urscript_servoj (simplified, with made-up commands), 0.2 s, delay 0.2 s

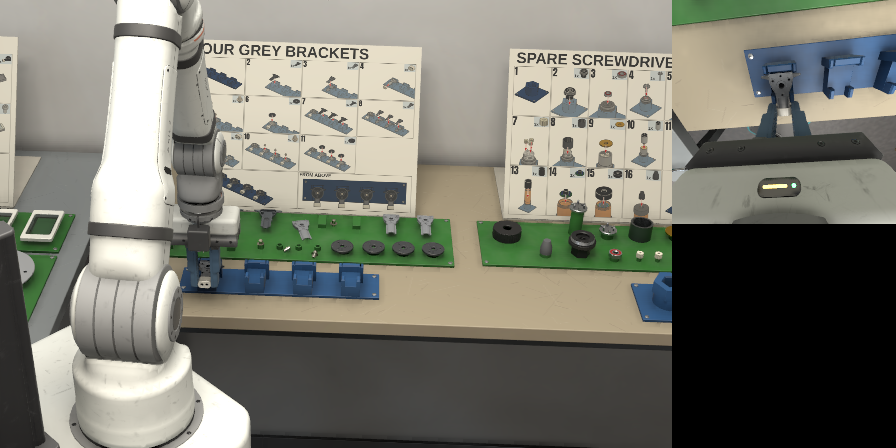R joints -38 26 133 0 21 -4, 362 233 34, 1 0 -100, 67 -74 0, 20. Torso joints 480. Base. Camera -545 -913 1024, 62 59 -52, 70 -71 2
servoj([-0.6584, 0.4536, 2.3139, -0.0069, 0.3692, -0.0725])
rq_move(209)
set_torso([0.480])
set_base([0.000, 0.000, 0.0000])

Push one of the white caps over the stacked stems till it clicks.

servoj([-0.6601, 0.4549, 2.3128, -0.0077, 0.3681, -0.0782])
rq_move(174)
